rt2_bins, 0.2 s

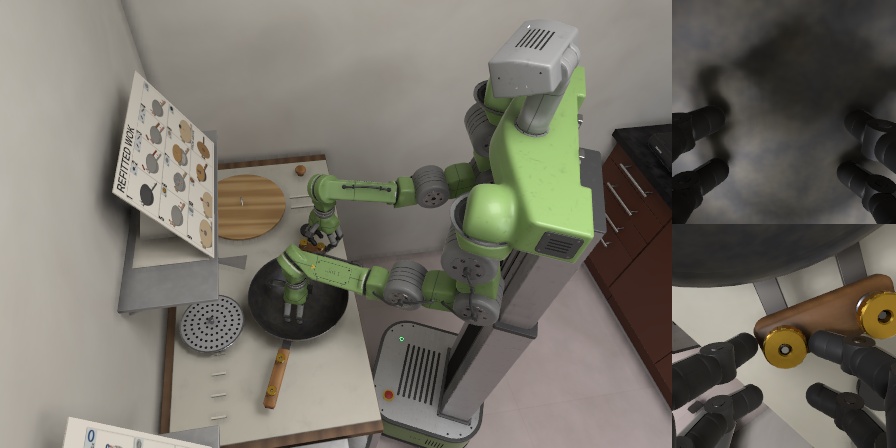R 475 -48 100, 0 1 -100, 97 -24 0, 29, tips 18 -23 146, 18 23 146, -18 22 146, -18 -22 146. L 489 166 31, 0 0 -100, 13 -99 0, 70, tips 18 43 147, 18 -43 146, -18 -43 146, -18 43 147. Base. Camera 200 825 1327, 16 -61 -78, -96 -29 2

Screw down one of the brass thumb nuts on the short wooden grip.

0 133 128 128 127 127 207 195 128 128 128 128 128 128 128 128 128 128 128 128 128 128 128 128 128 128 117 128 128 128 128 128 128 128 128 128 128 128 128 128 128 128
